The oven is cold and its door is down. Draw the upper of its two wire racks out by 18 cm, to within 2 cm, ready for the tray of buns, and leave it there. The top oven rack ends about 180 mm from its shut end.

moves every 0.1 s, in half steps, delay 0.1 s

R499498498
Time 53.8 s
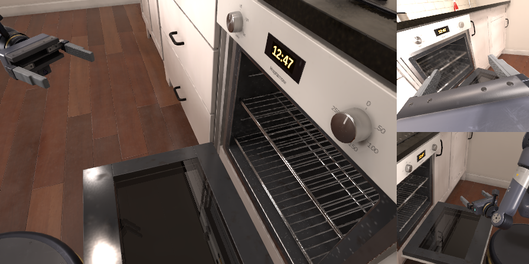C545 R433571360590507456456497410110e379493343

R510504498496498500500
R525510493489496501500
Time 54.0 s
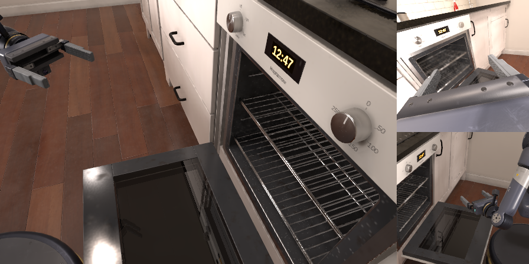C545 R434571360590506457457496410110e379494343

R543520488481494502500
R558526486475492503500
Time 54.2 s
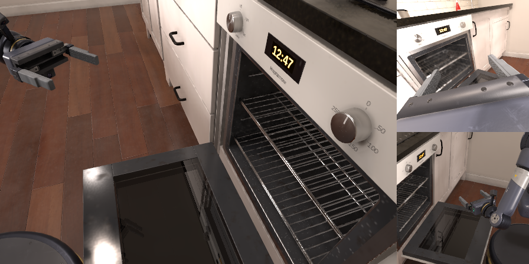C545 R438573359591504458459489410110e382496344

R566532484470490501500
R573536481466488503500
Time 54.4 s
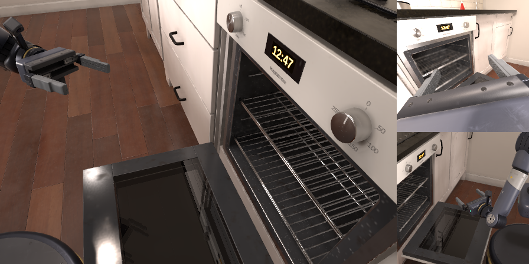C545 R446577357592500461462478410110e387499345

R576538482466486503500
R577538481464486504500
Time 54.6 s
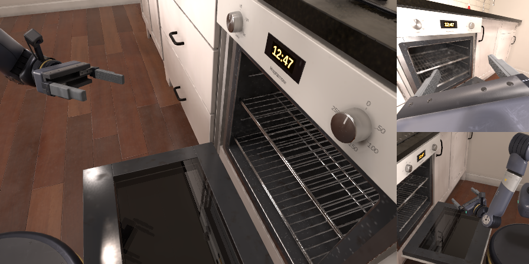C545 R454581355594497466467466412110e393503346

R577538481463486502500
R576538482465488501491
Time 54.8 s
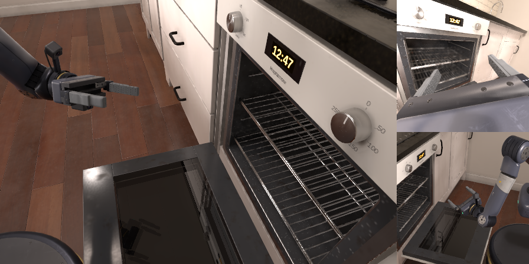C545 R463585353596494471472453416110e400508346

R576540482466488503500
R577540481464486504487
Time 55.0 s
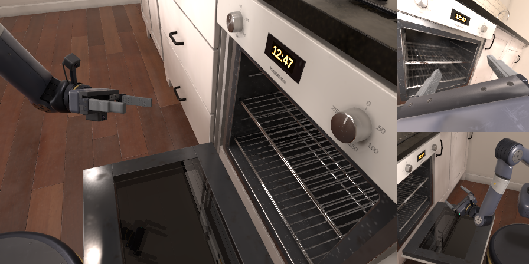C545 R471590351597491476476442422101e407512345

R576538482464486504500
R576540482464486504491
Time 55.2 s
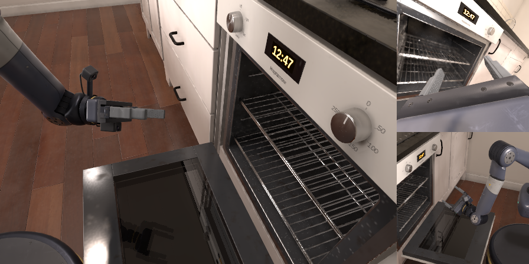C545 R480594349598490483481432430093e414517343

R576540482466488503500
R576538482465488501490
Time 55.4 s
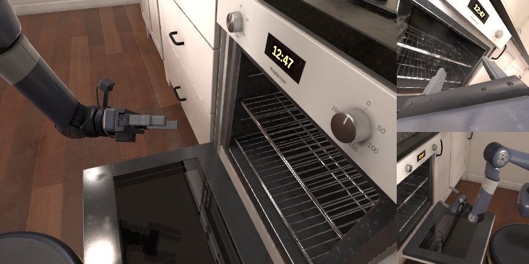C545 R488599347599490488485422439084e422521340

R576538484463486502500
R578540483464486504491
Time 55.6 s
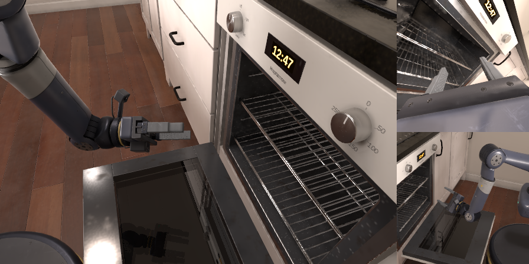C545 R496603345599489494488415450074e429526336

R576540484466486503500
R577538486466486503500
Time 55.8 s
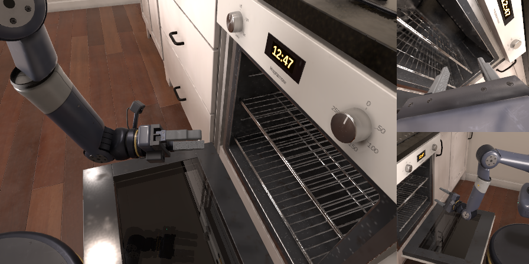C545 R505608343600490501491408461066e436530331

R577538486464486504500
R580538487464488504500
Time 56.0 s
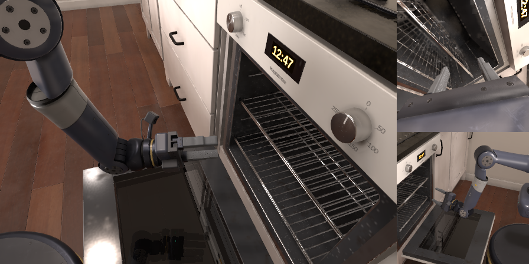C545 R513612342599492507494404473066e442534326

R575534489466488503500
R567528493470488501500
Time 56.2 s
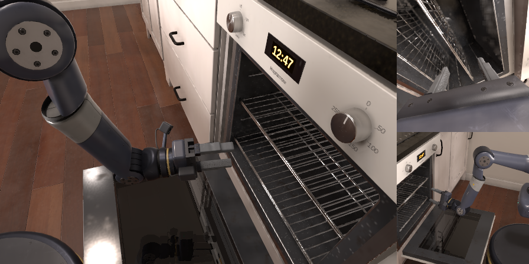C545 R522617340599495512496401486066e447537320

R553520495477490502500
R538512495484494503500
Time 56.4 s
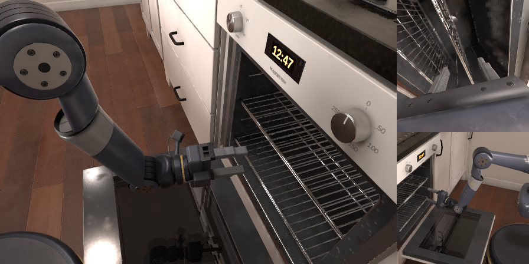C545 R528619340599497516498400495066e450540316

R522506499492496502500
hold
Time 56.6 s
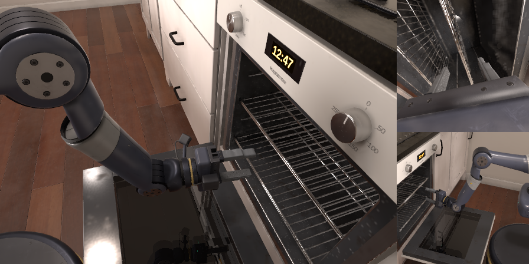C545 R531620339599498517498400499066e451541315

hold
R499498498500500500500
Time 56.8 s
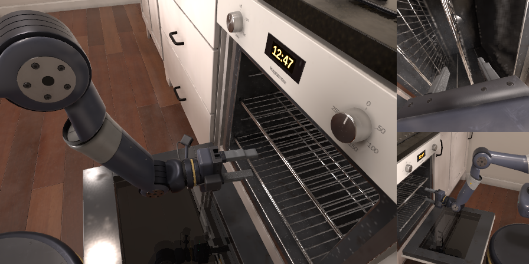C545 R531620339598498517498400499066e451541314

hold
R504498500500500500494
R519496507
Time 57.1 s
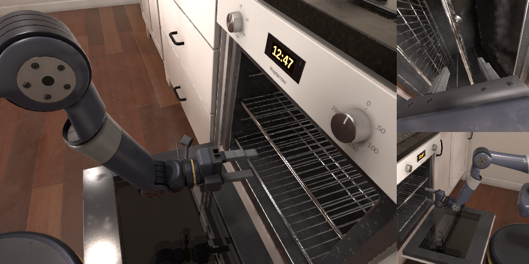C545 R531620340598498517498400500065e451541314

R535498512500500500490
R550498516
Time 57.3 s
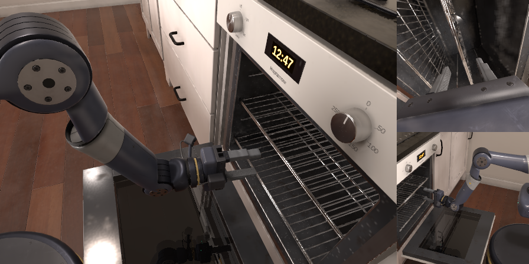C545 R535620341598498517498400500055e451542314

R561498517500500500495
R565498520
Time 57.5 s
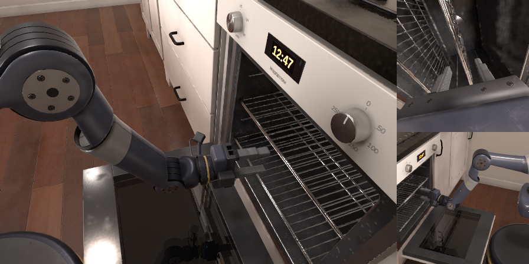C545 R542620343599498517498400500050e452546313

R563498521500500500495
R556498520
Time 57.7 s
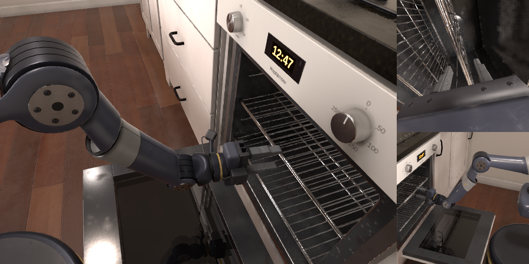C545 R549620345599498517498400500045e452550312

R543498515500500500495
R531498510
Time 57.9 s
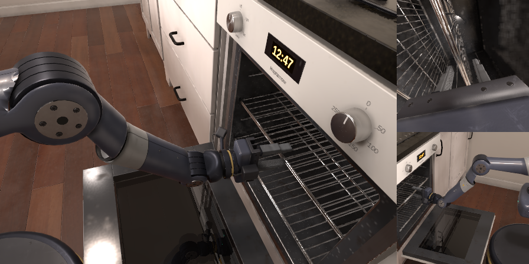C545 R555621347599498517498400500040e452554311

R520498506
hold
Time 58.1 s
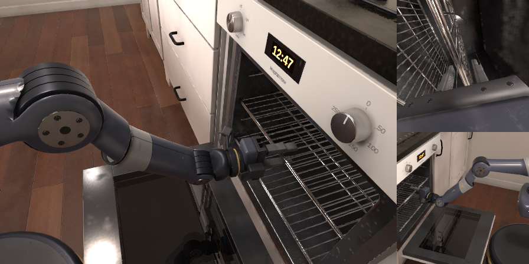C545 R557620348599498517498400500040e452556310

hold
hold
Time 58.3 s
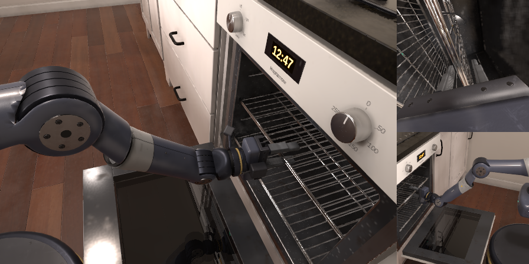C545 R557621348599498517498400500040e452557310

R500498500500498500460
hold
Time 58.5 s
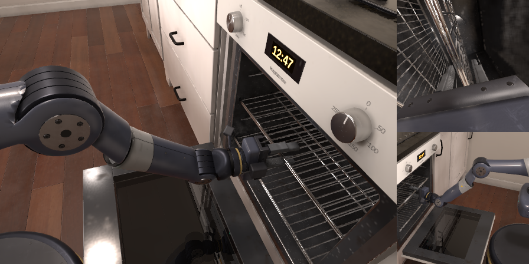C545 R557621348598498518498400500035e452557310

hold
hold
